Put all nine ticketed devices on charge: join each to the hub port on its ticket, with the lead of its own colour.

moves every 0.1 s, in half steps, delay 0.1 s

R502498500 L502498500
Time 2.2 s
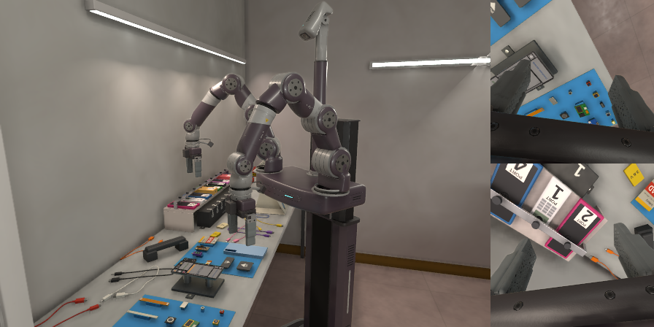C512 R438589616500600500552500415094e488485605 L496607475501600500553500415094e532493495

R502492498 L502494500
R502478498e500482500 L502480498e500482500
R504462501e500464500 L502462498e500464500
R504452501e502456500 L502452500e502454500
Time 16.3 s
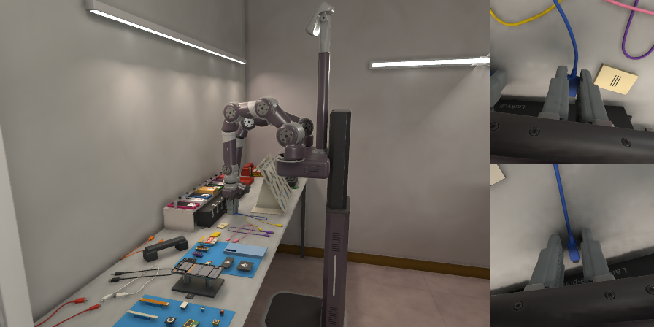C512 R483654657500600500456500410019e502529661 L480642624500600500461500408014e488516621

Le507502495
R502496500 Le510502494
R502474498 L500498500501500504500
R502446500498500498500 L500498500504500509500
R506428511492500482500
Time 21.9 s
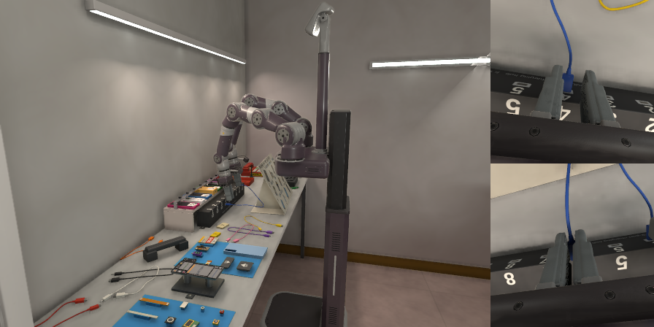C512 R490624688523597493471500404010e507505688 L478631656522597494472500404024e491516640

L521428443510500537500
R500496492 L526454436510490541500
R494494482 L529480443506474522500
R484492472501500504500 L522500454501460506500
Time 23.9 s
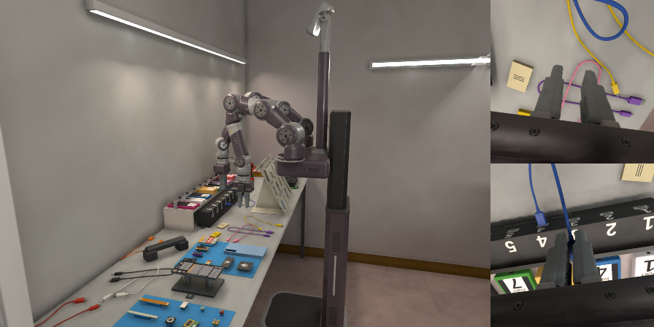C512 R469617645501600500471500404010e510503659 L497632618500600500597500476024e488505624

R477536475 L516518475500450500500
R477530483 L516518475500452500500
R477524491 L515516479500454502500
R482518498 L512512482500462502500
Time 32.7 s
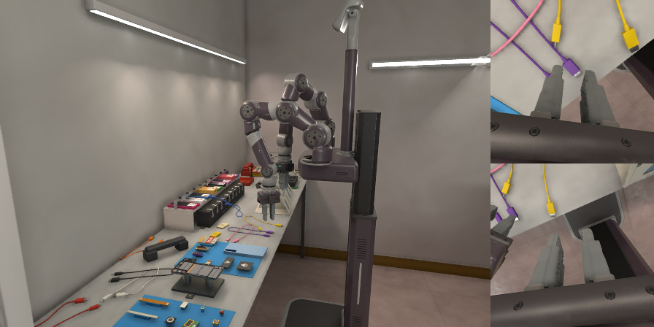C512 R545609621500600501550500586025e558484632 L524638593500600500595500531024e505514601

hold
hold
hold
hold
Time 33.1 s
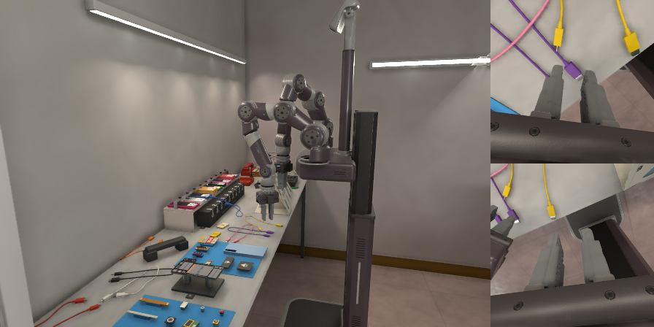C512 R545609622500600500550500586025e558484632 L524638593500600500595500531024e505514601

hold
R505526503 L481498512500500500493
R509554504 L462498523
R513578505 L460500522
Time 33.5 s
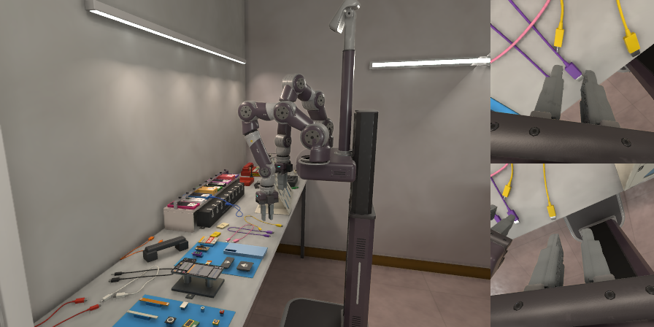C512 R545611622500600500550500586025e557486631 L522638594500600500595500531018e505514602

R513588507 L472500516
R513588507 L483498511
R513578507
R511556505
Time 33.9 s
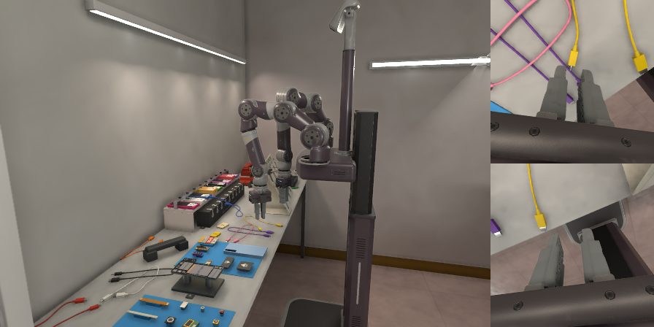C512 R547629623500600501550499586025e549502625 L515638598500600500595500531017e506512602

R507536504
R505518503
L502500500
hold
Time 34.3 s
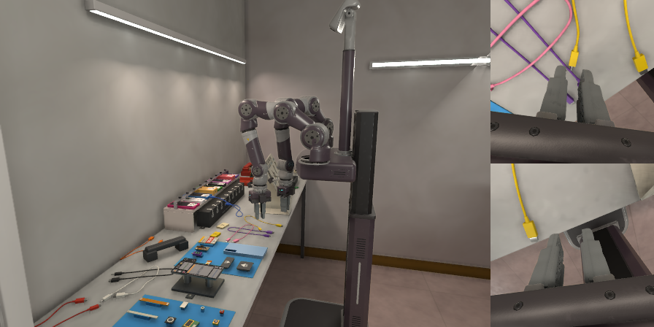C512 R548639624500600501550500586025e547512622 L515638598500600500595500531017e506512602

hold
L502520509
L503542515500502500500
L501550513
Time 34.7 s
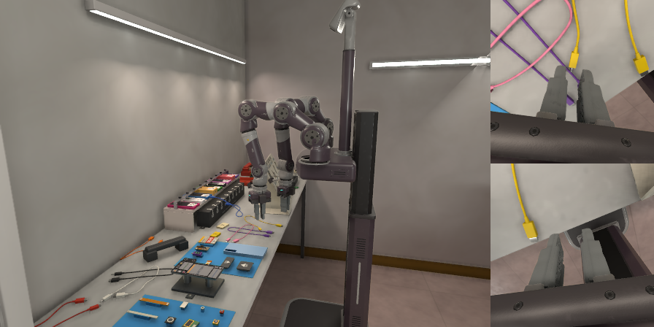C512 R548639624500600500550500586025e547512622 L515640598500600500595500531017e505514603

L500548508500502500500
L501538504
L502526500
L502516500
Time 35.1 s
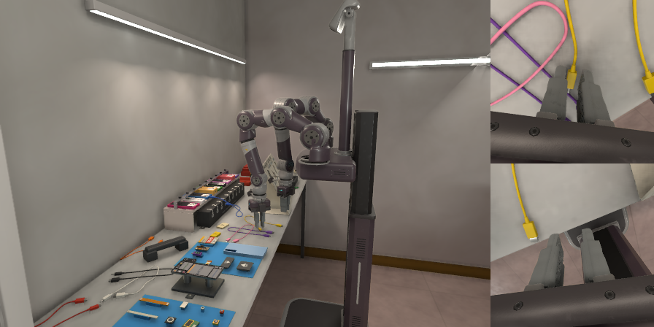C512 R548639624500600500550500586025e547512622 L515651600501600500595499530017e503525606

L502510500
L502504500
hold
hold
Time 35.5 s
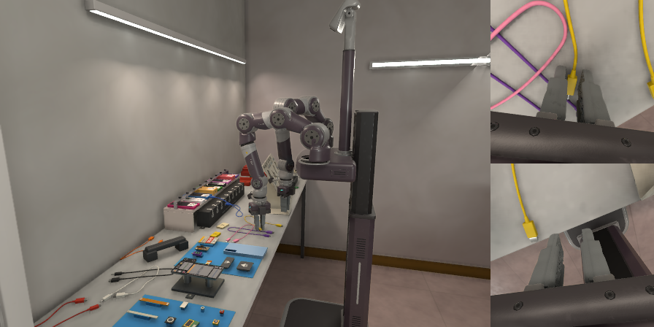C512 R548639624500600500550500586025e547512622 L515653600500600500595500530017e503528606

L502502500500500500483
hold
hold
hold
L500486498
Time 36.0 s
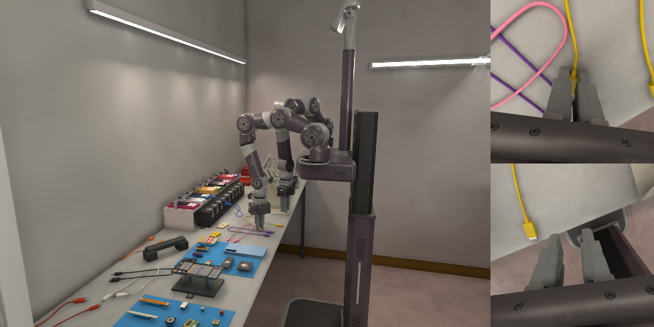C512 R548639624500600500550500586025e547512622 L515653600500600500596500530010e503528606

L495458495
R496498489 L480452481
R484498470 L460476459
R473498453 L451494453
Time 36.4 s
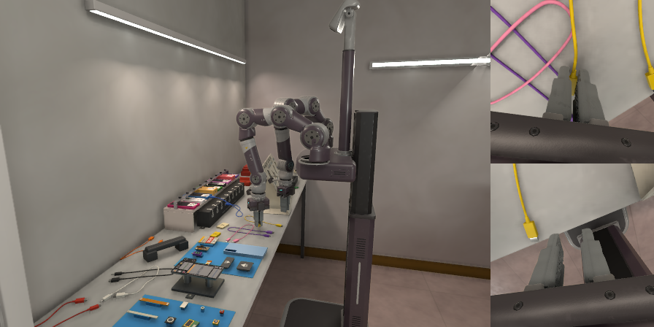C512 R548639623500600500550500586025e547512621 L513647598500600500596500530010e503521603

R469500444 L461498463
R474498449 L478498479
R483498466 L493498492
R490498479
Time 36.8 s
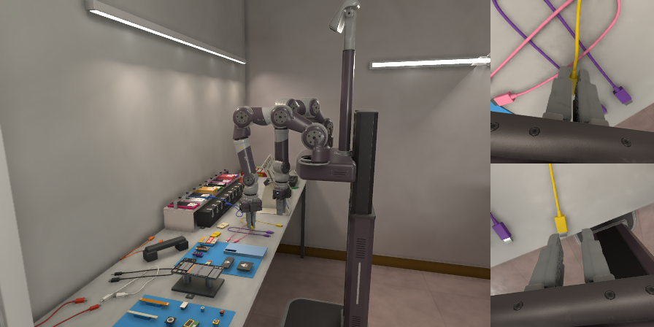C512 R542639612500600500550499586025e548512617 L504646590501600500596499530010e499520592

hold
hold
R500498500
Re490500488
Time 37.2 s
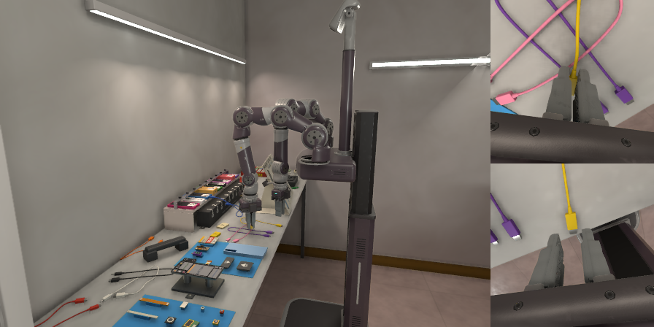C512 R540639610500600500550500586025e547512616 L504646590501600500596499530010e499520592

hold
hold
R495520505500504500500
R488542508500506500500
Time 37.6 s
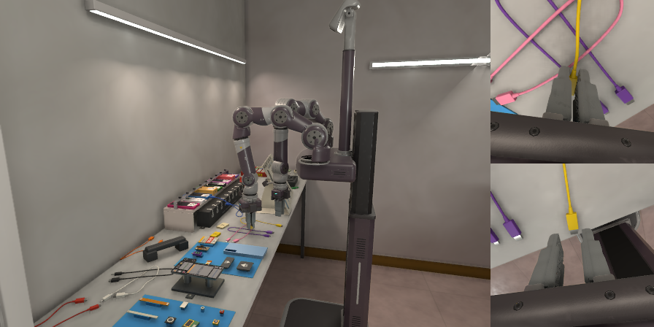C512 R540639609500600500551500586025e547512616 L504646590500600500596499530010e499520592

R490552506
R495548503498502500500
R500538502
R503526503
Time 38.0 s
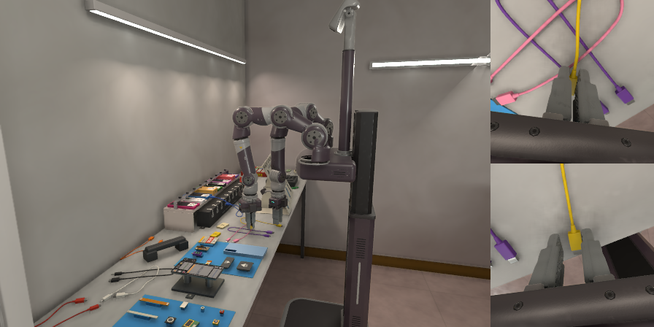C512 R537650610500600500553499585025e544522615 L504646590501600500596499530010e499520592

R503518503
R500512500
Re517510516
Re520508519
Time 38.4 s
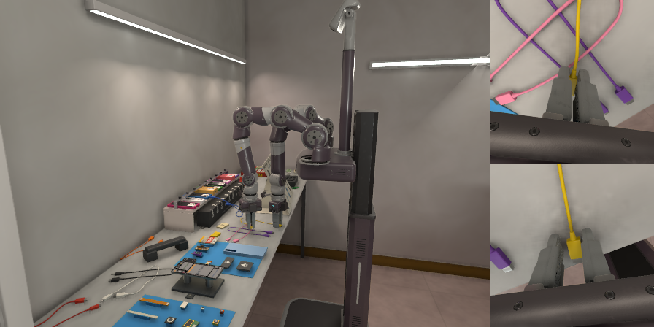C512 R538654610501600500553500585025e543527615 L504646590500600500596500530010e499520592

Re520508519
Re520508519
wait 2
R502502500500500500475
hold
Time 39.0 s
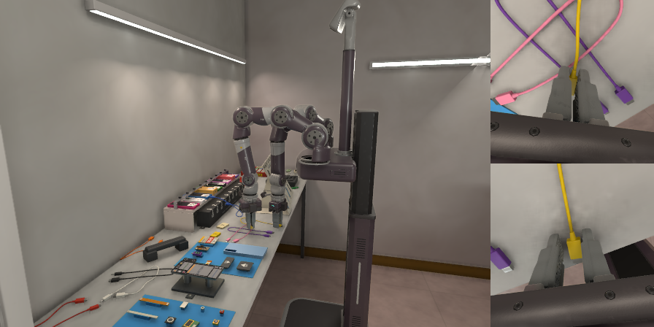C512 R538654610501600500553500585025e543527615 L504646590500600500596499530010e499520592

hold
hold
R503500503498502500500 L502496500500502502500
R501486504498508500500 L503494503500510500500
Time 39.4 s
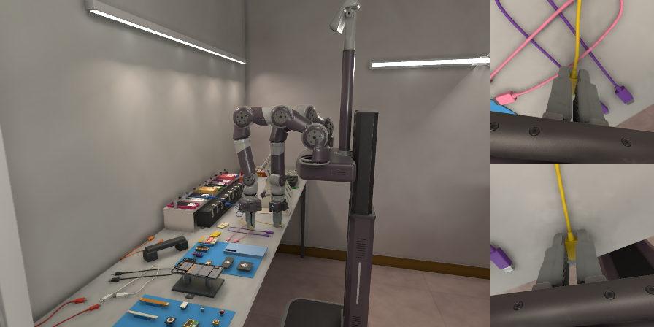C512 R537654610500600500553500585014e543527615 L504646590500600500596500529010e499520592

R501470506500516500500 L503490503500518500500
R501468506500530500500 L506486501500528500500
R501476506500544500500 L508484502500534500500
R499480506500550500500 L508484502500538500500
